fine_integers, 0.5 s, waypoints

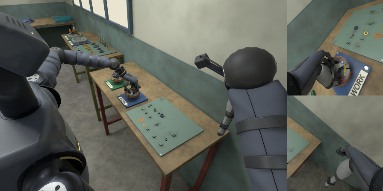R 505 -275 356, 0 0 -100, 100 0 0, 96, tips 15 -12 123, 21 106 124, 4 106 125, -13 107 122, -28 104 102. L 554 386 55, -2 -2 -100, -87 50 1, 16, tips 17 -25 107, 18 -67 108, 6 -44 68, -10 -41 60, -21 -40 55. Base. Camera 131 -389 672, 45 67 -60, 83 -56 0
50534,-27506,35606,-22171,-22236,54,9600,1494,-1202,12307,2111,10564,12424,395,10633,12532,-1255,10668,12163,-2815,10436,10223,55413,38563,5511,15547,-26973,133,1589,1709,-2477,10677,1765,-6711,10803,608,-4422,6765,-967,-4097,6041,-2127,-4025,5484,0,0,0

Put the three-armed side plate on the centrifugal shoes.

50521,-27507,35614,-22117,-22280,57,9600,1492,-1200,12307,2112,10562,12425,393,10631,12533,-1256,10665,12164,-2815,10434,10224,55401,38570,5538,15506,-27009,124,2661,1592,-1871,10677,1653,-7576,10807,608,-4322,7165,-967,-4097,6241,-2127,-4025,5684,0,0,10
